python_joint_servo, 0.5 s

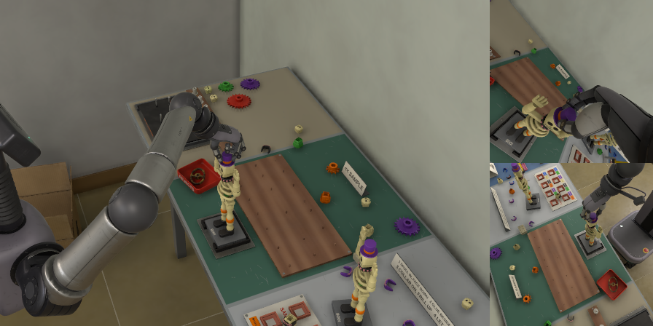R joints 146 22 53 83 -72 -71 64, 555 -60 259, 0 0 -100, 97 -24 0, 16, tips 12 24 104, 21 52 105, 5 53 105, -8 36 47. Torso joints 617. Base. Camera -61 -1037 1245, 43 62 -66, 83 -56 1
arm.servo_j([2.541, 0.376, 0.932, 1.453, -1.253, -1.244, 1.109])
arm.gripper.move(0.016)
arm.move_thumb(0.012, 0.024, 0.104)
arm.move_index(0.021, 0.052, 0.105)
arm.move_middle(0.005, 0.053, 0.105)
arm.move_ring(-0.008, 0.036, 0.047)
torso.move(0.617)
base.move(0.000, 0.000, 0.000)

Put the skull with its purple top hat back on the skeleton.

arm.servo_j([2.535, 0.380, 0.918, 1.480, -1.265, -1.220, 1.131])
arm.gripper.move(0.001)
arm.move_thumb(0.014, 0.043, 0.098)
arm.move_index(0.019, 0.042, 0.103)
arm.move_middle(0.005, 0.045, 0.102)
arm.move_ring(-0.008, 0.035, 0.047)
